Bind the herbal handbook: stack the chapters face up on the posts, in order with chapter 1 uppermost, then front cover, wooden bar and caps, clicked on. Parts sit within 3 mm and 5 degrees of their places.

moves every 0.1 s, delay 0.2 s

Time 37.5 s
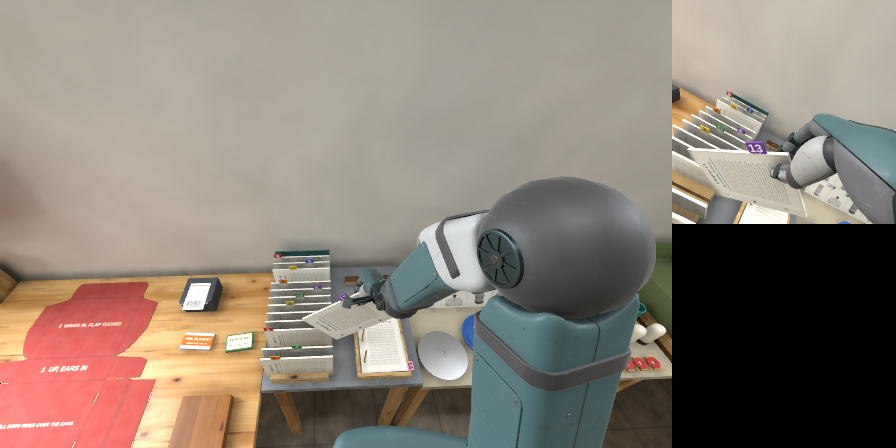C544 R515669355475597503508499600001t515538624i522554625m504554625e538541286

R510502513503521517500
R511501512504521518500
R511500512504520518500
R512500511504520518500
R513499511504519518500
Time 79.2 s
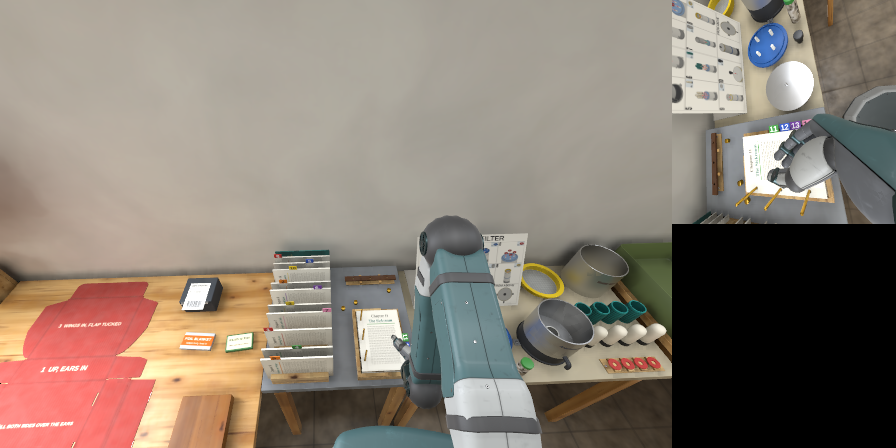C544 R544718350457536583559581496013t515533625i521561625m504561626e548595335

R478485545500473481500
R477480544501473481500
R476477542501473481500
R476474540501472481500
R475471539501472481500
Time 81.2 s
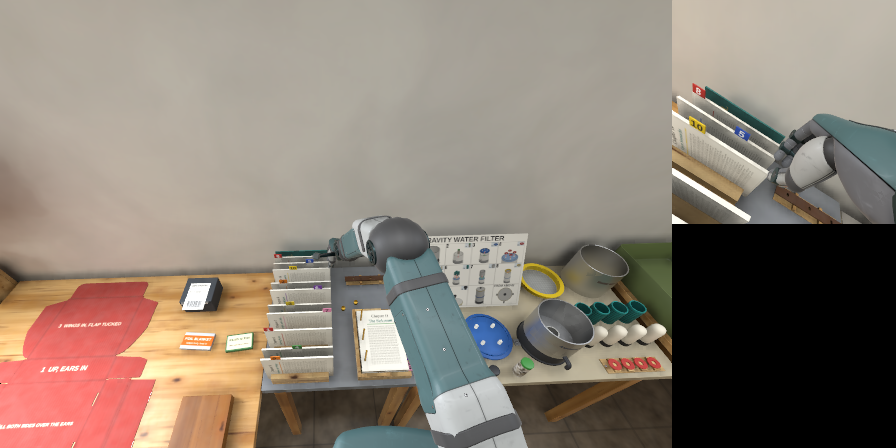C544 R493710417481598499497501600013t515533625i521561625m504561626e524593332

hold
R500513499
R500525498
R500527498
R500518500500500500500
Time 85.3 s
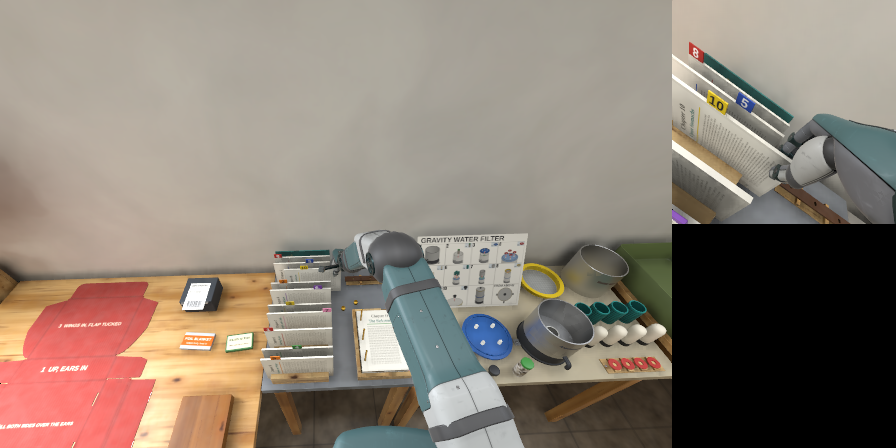C544 R497724417484599499496500600002t515538624i521555626m504556625e525605335

R500494500i499493498
R500483500i500493498m500496499
R500469501t501510497
R501456500
R500445500
R500438500
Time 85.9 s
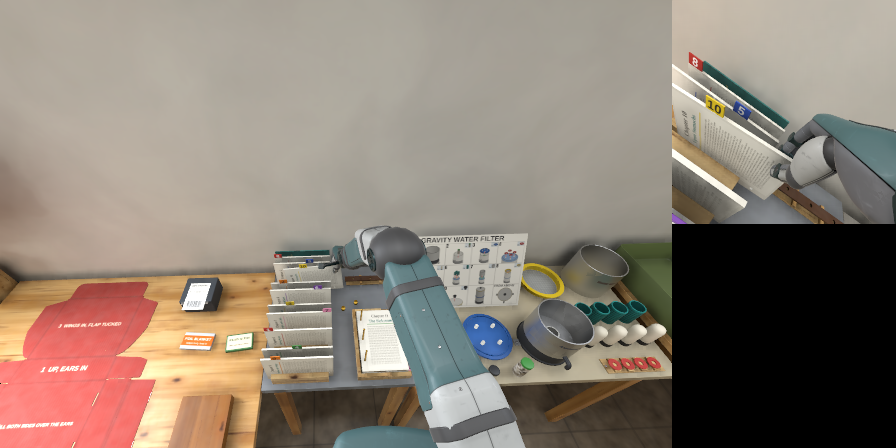C544 R497718417484599499496500600001t515539624i521554625m504555625e525600334

R501436500
R506436500500500499500
R514441500
R525448500500501498500
R532460499500504499500
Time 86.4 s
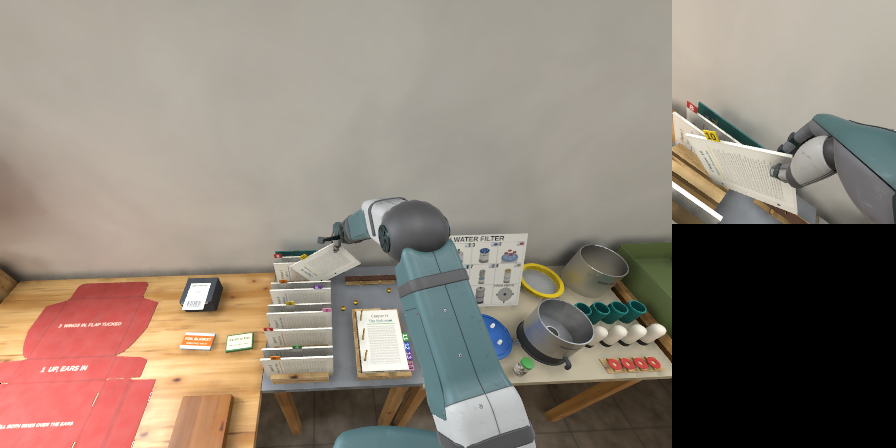C544 R499688418484599500496500600001t515539624i521554625m504555625e528578326

R531475496500508502500
R525489492501513507500
R518499488502517512500
R514505485503520515500
R512506484504521517500
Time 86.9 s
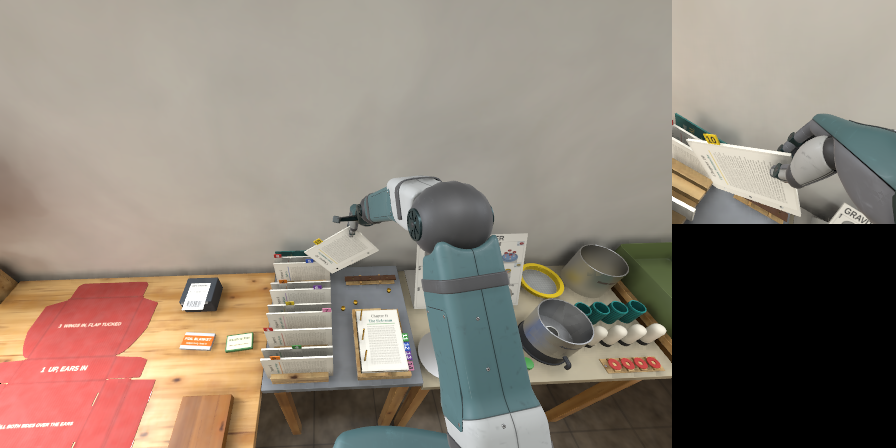C544 R512671416482598502506499600001t515539624i521554625m504555625e535565318

R512505482504520518500
R512502481504520518500
R513501479504520518500
R513500478504519519500
R513499477504519519500
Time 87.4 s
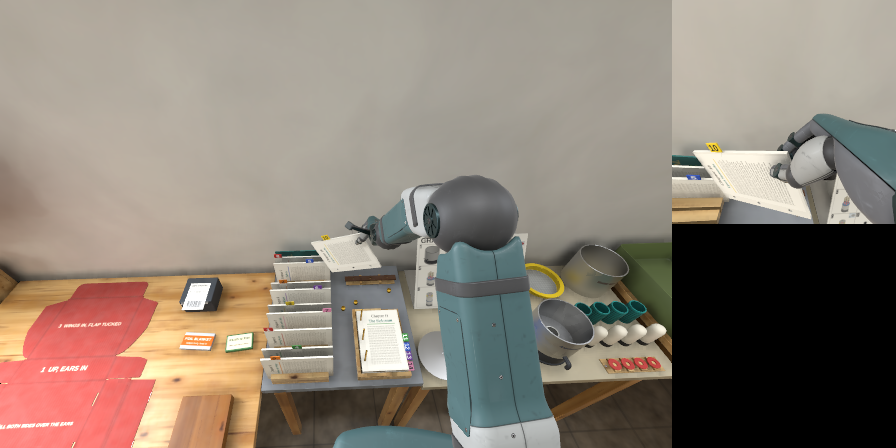C544 R517672408458588519541500591001t515539624i521554625m504555625e538560314

R513497476504518520500
R514496475504518520500
R514495473504517520500
R514495473504517520500
R514499473503517521500
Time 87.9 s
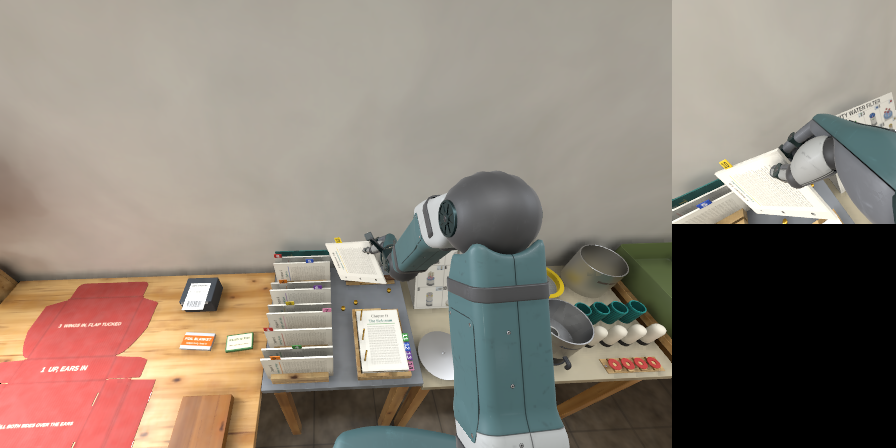C544 R524671397441568543567513573001t515539624i521554625m504555625e541556311

R513505475502517522500
R512512478501516522500
R512517480501516521500
R513520480500516522500
R513520479500516522500
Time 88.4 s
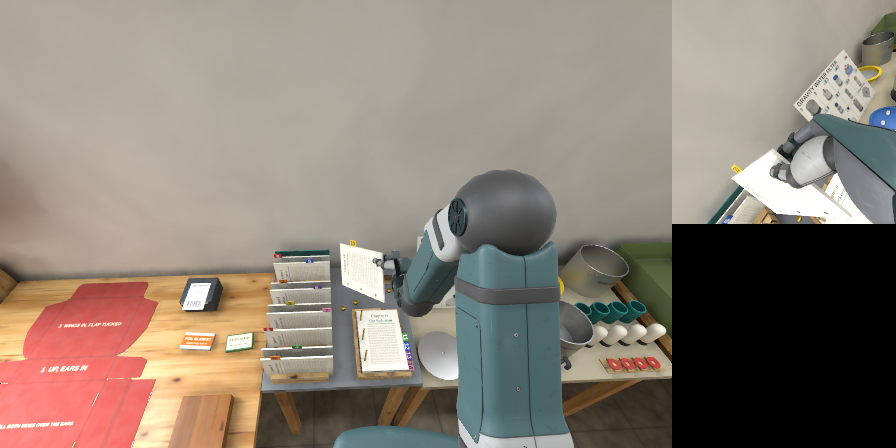C544 R530670385436542564577537552001t515539624i521554625m504555625e543556310

R513519477500516522500
R513518476500516522500
R513516475501516522500
R513515475501516522500
R513515474501516523500
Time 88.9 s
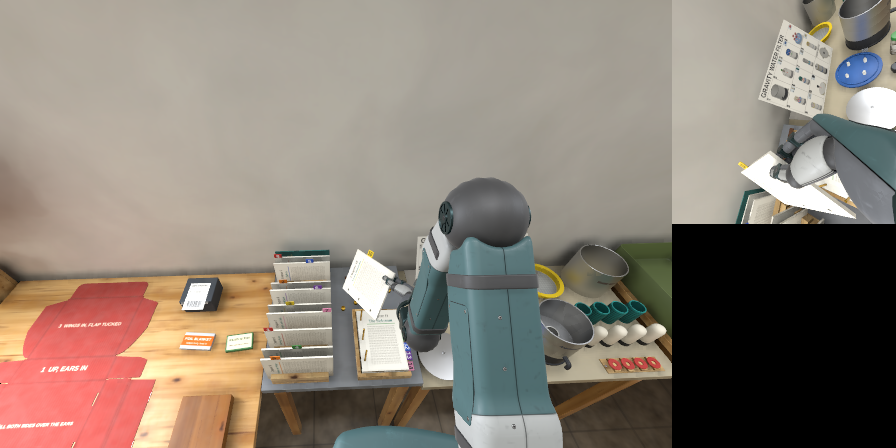C544 R537679375445519581569565531001t515538624i521554625m504555625e544565319

R512518474501516523500
R511524475502515522500
R510531475502515522500
R510538474503515523500
R509541472504514522500
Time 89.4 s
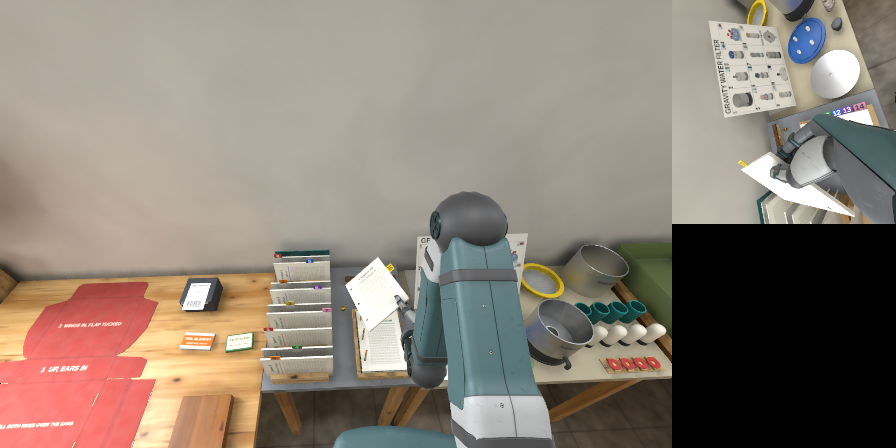C544 R545688362466500594545588516001t515538624i521554625m504555625e546578329

R507541471504512519500
R505536472504509515500
R503529477504505509500
R502519485503502504500
R501509493
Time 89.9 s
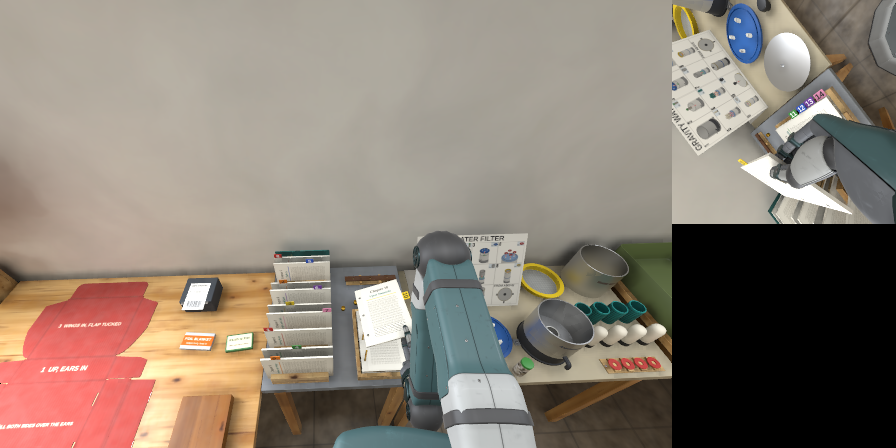C544 R550707348490486599515598515001t514538624i521554625m504555625e547610338

hold
hold
hold
hold
R501502502496500501500
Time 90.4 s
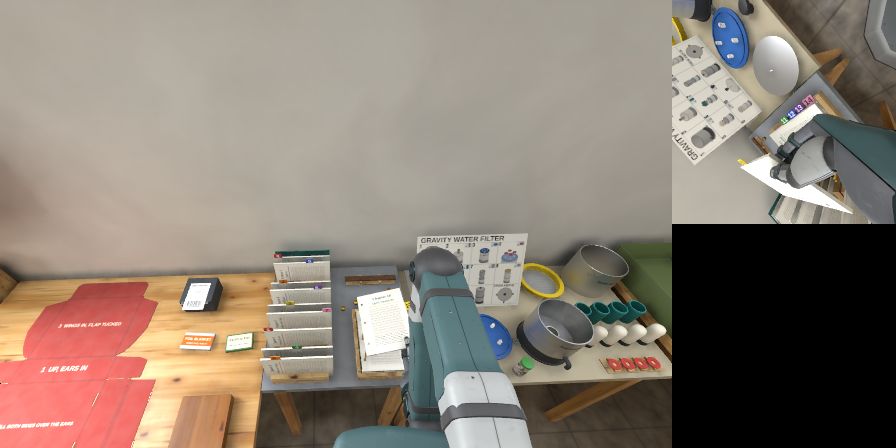C544 R550712344493483598512598517001t514538624i521554625m504556625e548620339

R502505504492501501500
hold
R501501501497500500500
R500500500
hold
